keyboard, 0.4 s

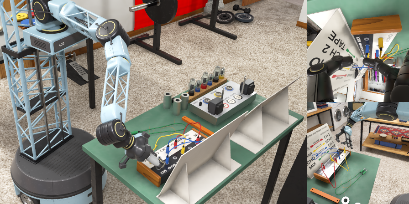R 73 1046 1158, 64 70 31, -49 7 87, 23, tips 0 -24 158, 30 125 157, 0 22 160, -30 123 158. Base. Camera 1184, 3 55 83, 100 -5 0

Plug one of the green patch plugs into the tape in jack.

> a18 r12 w53 k3 e1 j10 x2 ring 0 1 -1
